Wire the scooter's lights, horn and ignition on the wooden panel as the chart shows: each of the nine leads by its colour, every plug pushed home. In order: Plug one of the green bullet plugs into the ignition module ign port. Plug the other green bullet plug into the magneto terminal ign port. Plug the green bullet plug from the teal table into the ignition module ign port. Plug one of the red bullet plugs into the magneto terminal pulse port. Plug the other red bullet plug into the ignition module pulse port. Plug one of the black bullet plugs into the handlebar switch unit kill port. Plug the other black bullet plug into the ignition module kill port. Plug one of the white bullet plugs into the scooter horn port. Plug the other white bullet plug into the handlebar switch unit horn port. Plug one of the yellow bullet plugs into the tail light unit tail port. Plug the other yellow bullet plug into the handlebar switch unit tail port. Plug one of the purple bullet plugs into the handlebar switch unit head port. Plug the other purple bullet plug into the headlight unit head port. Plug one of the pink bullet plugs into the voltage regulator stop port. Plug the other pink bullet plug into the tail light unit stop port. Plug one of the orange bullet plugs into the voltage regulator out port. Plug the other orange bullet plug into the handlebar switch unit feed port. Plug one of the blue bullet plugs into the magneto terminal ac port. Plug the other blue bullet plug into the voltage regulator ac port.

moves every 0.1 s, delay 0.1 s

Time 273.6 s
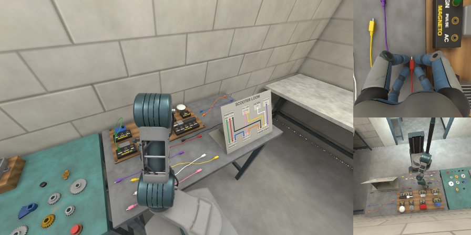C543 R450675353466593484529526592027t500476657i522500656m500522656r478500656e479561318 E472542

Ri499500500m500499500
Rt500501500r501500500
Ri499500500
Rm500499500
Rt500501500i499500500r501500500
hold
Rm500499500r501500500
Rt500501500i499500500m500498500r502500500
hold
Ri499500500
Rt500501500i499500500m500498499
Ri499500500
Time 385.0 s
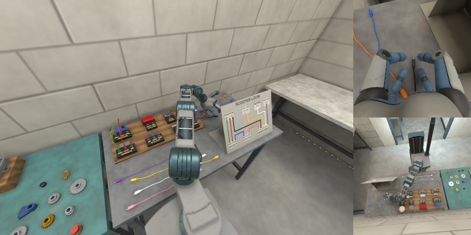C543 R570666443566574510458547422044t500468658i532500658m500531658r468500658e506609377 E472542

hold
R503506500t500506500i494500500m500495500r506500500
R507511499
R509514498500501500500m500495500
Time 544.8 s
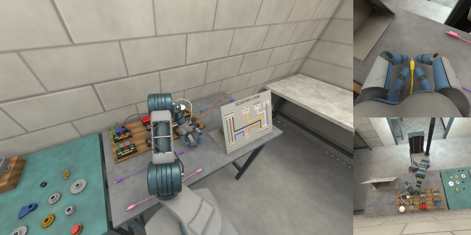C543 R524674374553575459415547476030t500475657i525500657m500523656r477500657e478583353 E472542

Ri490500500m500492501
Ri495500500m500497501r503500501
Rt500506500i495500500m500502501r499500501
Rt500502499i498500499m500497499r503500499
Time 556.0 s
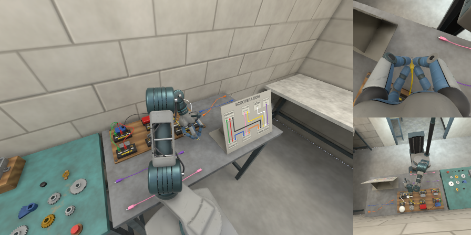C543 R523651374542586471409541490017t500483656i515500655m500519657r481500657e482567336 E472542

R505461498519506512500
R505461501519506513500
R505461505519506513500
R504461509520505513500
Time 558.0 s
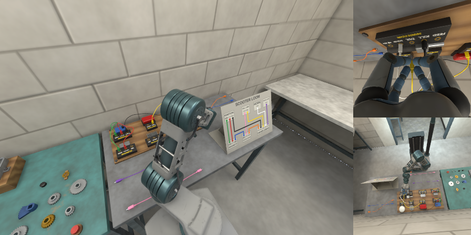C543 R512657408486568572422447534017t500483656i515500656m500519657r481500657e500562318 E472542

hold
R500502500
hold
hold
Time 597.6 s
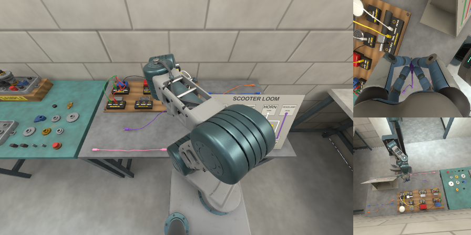C557 R497622350507597524465525410016t500483656i513500655m500518657r480500657e518554268 E502556

R534483553494489510500
R535500556488490506500
R535516555484492505500
R532533549483494505500
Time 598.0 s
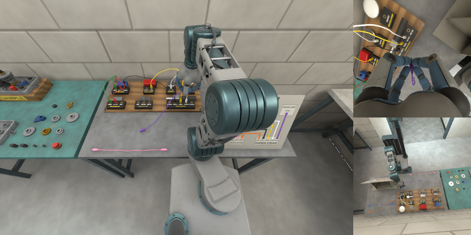C557 R511621371494599508477507403016t500483656i513500655m500518657r480500657e523550295 E502556

R527546541483495506500
R520554531484496508500
R514559524485497510500
R507553516489499509500
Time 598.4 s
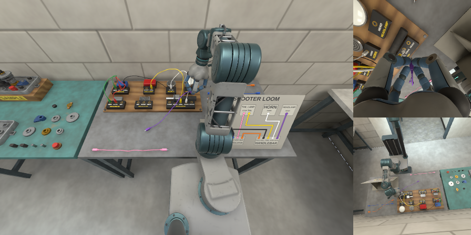C557 R520641384484597484484481403016t500483656i513500655m500518657r480500657e532556328 E502556

R502542510493501506500e509521535
R498525504497501503500
hold
hold
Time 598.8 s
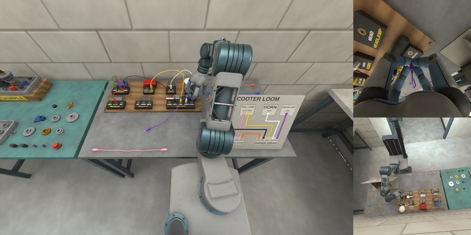C557 R520653387478595477485474405016t500483656i513500655m500518657r480500657e535562338 E502556

hold
hold
hold
hold
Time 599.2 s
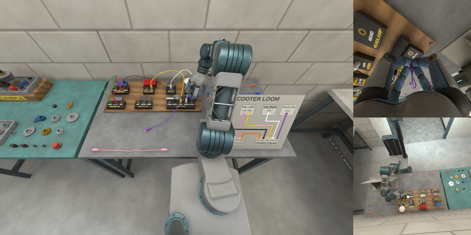C557 R520653387478595478485474405016t500483656i513500655m500518657r480500657e534562337 E502556

hold
hold
hold
hold
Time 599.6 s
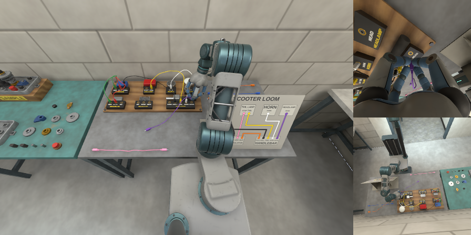C557 R520653387478595478485474405016t500483656i513500655m500518657r480500657e534562338 E502556

hold
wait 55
R500507500
R500513500
R500513500
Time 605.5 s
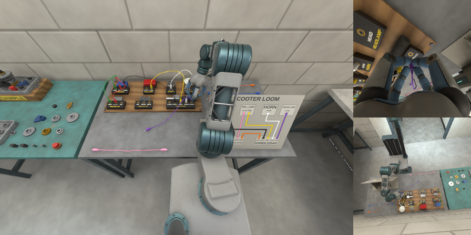C557 R520656387478595477485474405016t500483656i513500655m500518657r480500657e534563338 E502556

R500509500
R499507499
R497505499
R498503499500500500500
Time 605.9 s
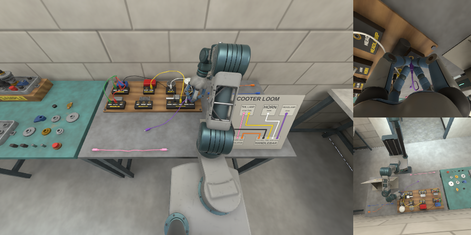C557 R519659387478595478485474405016t500483656i513500655m500518657r480500657e534563339 E502556

R499502499
R502501501
R504501502
R505501503
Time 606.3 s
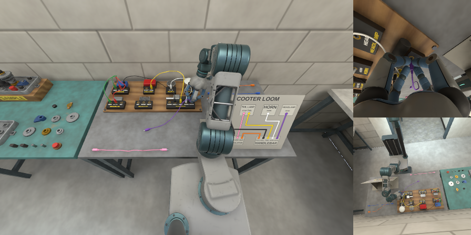C557 R520659387478595478485474405016t500483656i513500655m500518657r479500657e535563340 E502556

R505500503
R504500503
R504501503
R505501504
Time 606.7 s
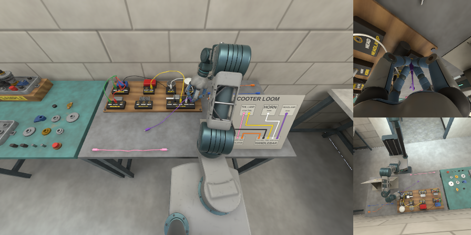C557 R522659388478595478485474405016t500483656i513500655m500518657r479500657e536564340 E502556

R505501504
hold
hold
hold
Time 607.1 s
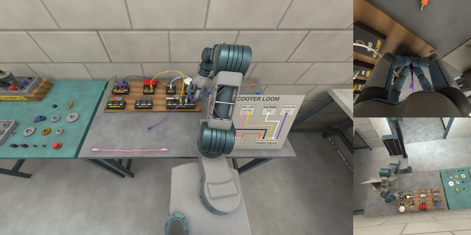C557 R523659389478595478485474405016t500483656i513500655m500518657r479500657e536565341 E502556

hold
hold
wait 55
Rt500506497i491500495m500487493r513500494
Rt500514493i480500487m500475485r525500486
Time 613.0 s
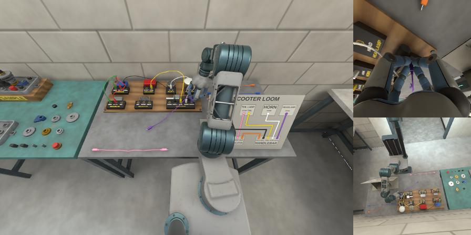C557 R523659389478595478485474405016t500483656i513500655m500518657r479500657e536565341 E502556

Rt500520488i471500478m500465475r535500476
R500501500i475500481r535500476
R500502500i477500483
R500504500m500467476
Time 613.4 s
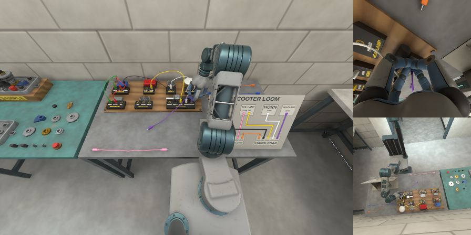C557 R523659389478595478485474405007t500489653i504500651m500515656r481500656e536565341 E502556

R500507500
R500510500
R499512499
R499512499
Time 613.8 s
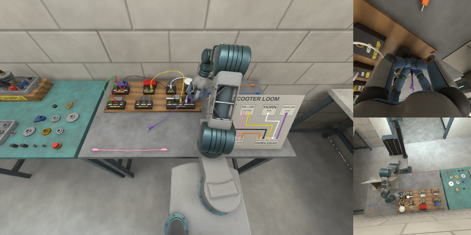C557 R523661389478595478485474405007t500489653i504500651m500515656r481500656e536565342 E502556

R500510499r534500477
R500510500
hold
hold
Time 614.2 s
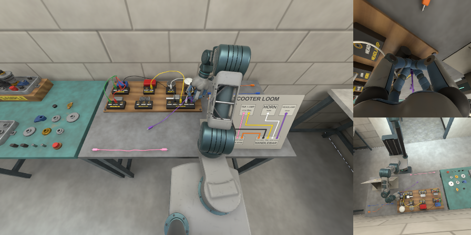C556 R523662390477595478485474404007t500489653i504500651m500514655r481500656e537566343 E502556

hold
hold
R500501501500500500500
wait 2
R500502501
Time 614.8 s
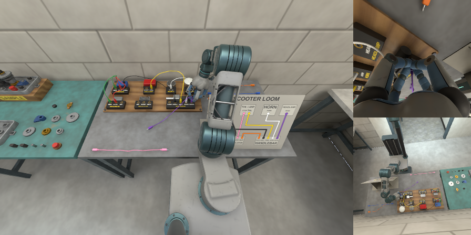C557 R523661389477595478485474405007t500489653i504500651m500515656r481500656e537565342 E502556

hold
R500500501500500500500
hold
hold
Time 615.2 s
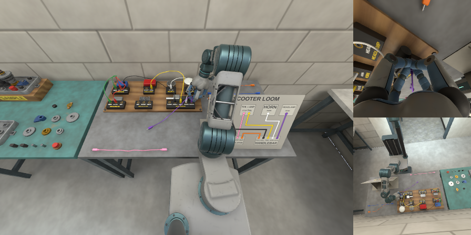C557 R523661389477595478486474405007t500489653i504500651m500515656r481500656e537566342 E502556

hold
R500500500
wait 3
R500501500t500515491i479500484m500468478r533500478
R500506500t500508495i489500492m500478486r524500486
R500510500500500499500t500495501i508500502m500497497r506500496
Rt500487504i520500506m500510501r495500501
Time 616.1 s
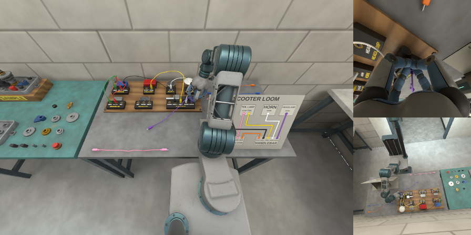C556 R523662390477595478486474404008t500488653i505500651m500515656r481500656e537566343 E502556

R499509499t500487504i520500506m500511502r493500502
Rt500486505i515500505m500511503r494500502
Rt500483507m500506502r495500502
Rt500482507m500501501r497500501
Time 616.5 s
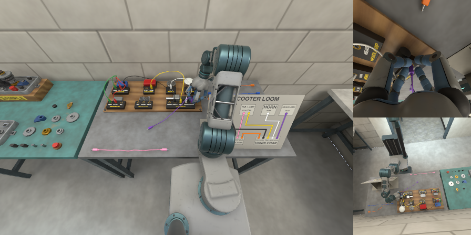C556 R523662389478595478485475404021t500486652i524500657m500526657r475500658e536565342 E502556

Rt500480508m500499500
R499505502t500477508r499500500
Rt500476509
R499504503t500474509
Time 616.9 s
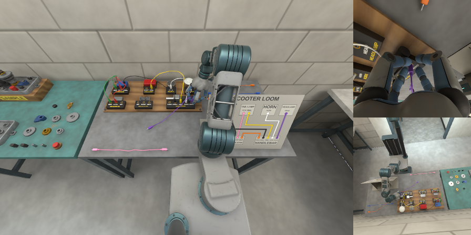C556 R523662389478595478485475404023t500484653i525500658m500526658r473500658e536565342 E502556

R499502503t500473509r501500500
R499500504t500472508
R499498505t500471507r501500499
R500494506t500472507r502500499
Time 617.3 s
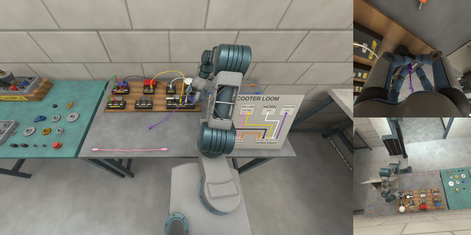C556 R523661388478595477485474405028t500479656i525500658m500526658r472500658e536565342 E502556

R501490506t500473506r502500499
R503484507r502500499
R505477508t500482503r501500500
R507469506t500507498
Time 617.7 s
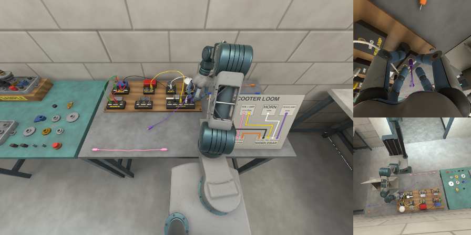C557 R523655390478595478485474404053t500454663i525500658m500526658r474500657e538564340 E502556

R507467504t500519496
R505479502t500520496
R503494501t500512497
hold
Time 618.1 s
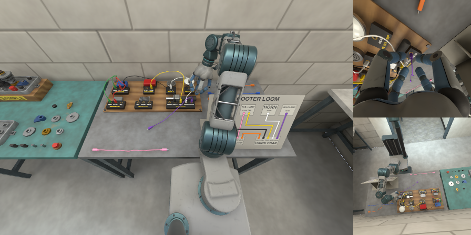C557 R526644391478595478485475404036t500471659i525500658m500526658r475500657e541565341 E502556

R500501499t500502499
hold
R500498499500502500500t500494500i506500500m500506500r494500500
R499492499501506498500t500494500
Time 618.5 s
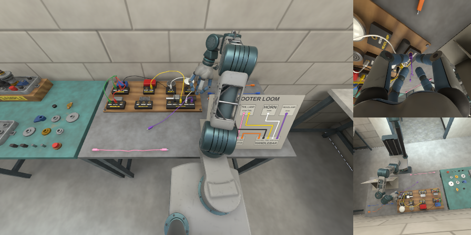C557 R526644391478595478485474405033t500474658i525500658m500526658r475500658e541565341 E502556

R497485498502511497500
R495483496501517496500
R495484495500523496500
R493486494500525497500
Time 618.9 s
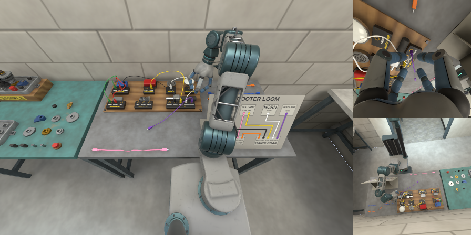C557 R525638390478596484465477409044t500468658i531500658m500532658r469500658e538560334 E502556

R490487493500524497500
R489488492499524497500
R488488491498524498500
R486489489498524498500
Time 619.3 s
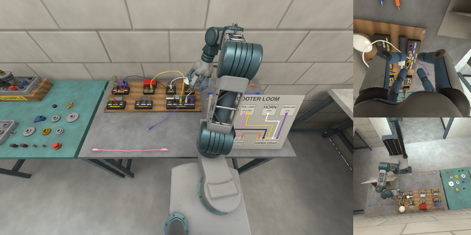C557 R520633387478597491434479428044t500468658i531500658m500532658r469500658e534555325 E502556

R484490488498524498500
R482491487498524499500
R481492486498524499500
R479493484498524499500
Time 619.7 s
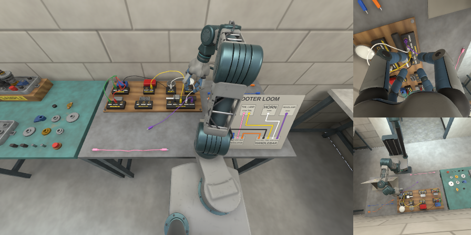C557 R513629382478597497413478456044t500468658i531500658m500532658r469500658e528552316 E502556

R477493483498525500500e481495475
R476495482497524501500
R474497481496524502500
R473498480496524502500
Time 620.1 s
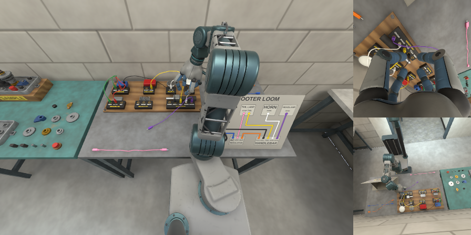C557 R504626375477597502403477491044t500468658i531500658m500532658r469500658e521550305 E502556

R472499479496524502500
R470501478495523503500
R470504478493523504500
R470506479492523505500
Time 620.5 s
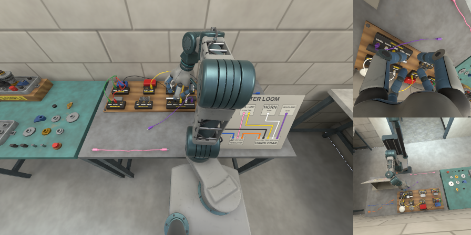C557 R491626366474597504407474527044t500468658i531500658m500532658r469500658e515550296 E502556

R470508478491523505500
R471509479490522505500
R472511480489521505500
R474513482487520506500
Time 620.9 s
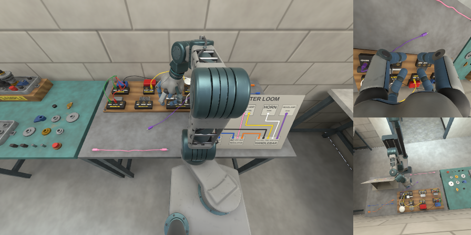C557 R478630357468595501423474559045t500468658i531500658m500532658r469500658e511550292 E502556

R476514483486519506500
R479515485485519505500
R481516486485519505500
R483517488484518505500
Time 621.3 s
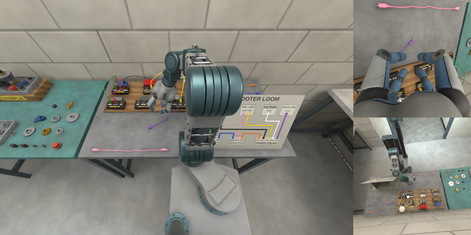C557 R468636350460591492446484582045t500468658i531500658m500532658r469500658e509550295 E502556

R485517489484518505500
R487517491483517504500
R489518492483517504500
R491518494482517503500
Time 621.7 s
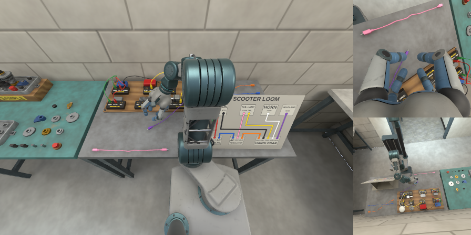C557 R461643346451585482470503595045t500468658i531500658m500532658r469500658e509551304 E502556

R493518495482517503500
R494518495482516503500
R495519496482516502500
R496519497482516502500
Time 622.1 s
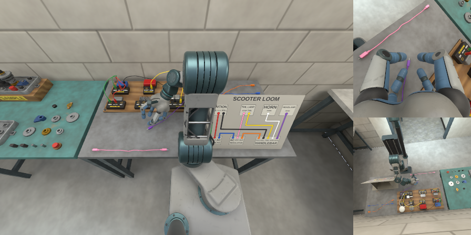C557 R458651343442577473493528596045t500468658i531500658m500532658r469500658e510555316 E502556

R497519498483514501500
R499520499486510501500
R499519499490506501500
R499512499
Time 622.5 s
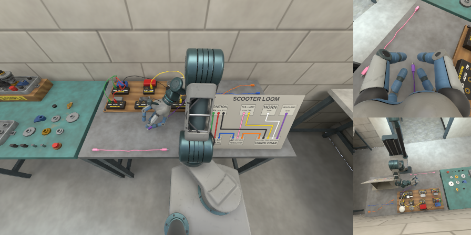C557 R457659342436569467509550586045t500468658i531500658m500532658r469500658e512561328 E502556

R500504500499501500500
hold
hold
R499506502500497500500t500505500i495500500m500494500r505500500
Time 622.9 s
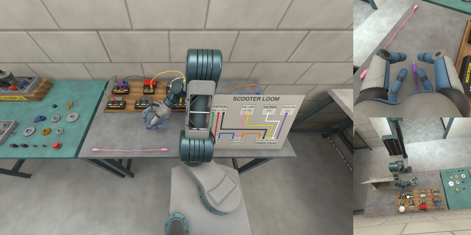C557 R457661342435568466510552585045t500468658i531500658m500532658r469500658e512561329 E502556

R499511504500494500500
R499514505500493500500t500505500i495500500r505500500
R499514505500494500500t500503499i495500498m500495498r505500498
R499512503500496500500t500501500i499500500m500498500r501500500
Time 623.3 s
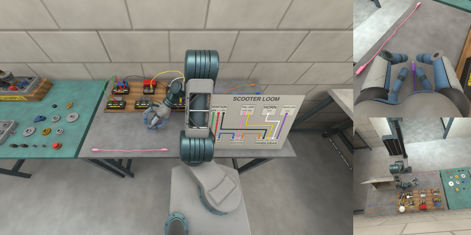C557 R456665343438568461503552585034t500473658i526500658m500526658r474500658e511566336 E502556

R500509501t500501500m500499500
R500506500m500501501
R500503500m500501500
hold
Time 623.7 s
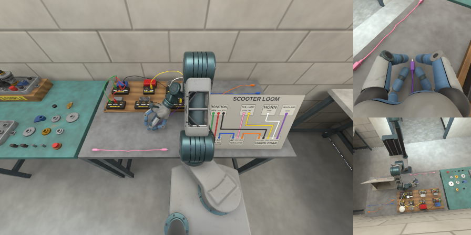C557 R456669344439568459501552585030t500475657i526500657m500524657r476500657e511568338 E502556

R500502500t500505500i494500500m500496500r504500501
Ri490500500r508500501
Rt500505500i495500500r503500501
Rt500505500i494500500m500501501r499500500
